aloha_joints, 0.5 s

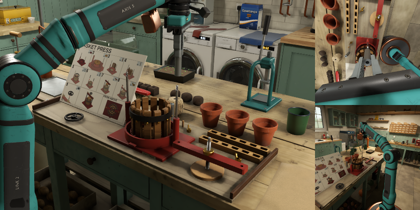R joints 3 2 67 0 111 -135, 622 -31 368, 0 0 -100, -74 -67 0, 21. Camera 15 -969 660, 45 80 -39, 87 -49 0
[0.057, 0.031, 1.166, 0.003, 1.938, -2.360, 0.19]

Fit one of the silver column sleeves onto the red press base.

[0.058, 0.004, 1.258, 0.004, 1.874, -2.360, 0.00]
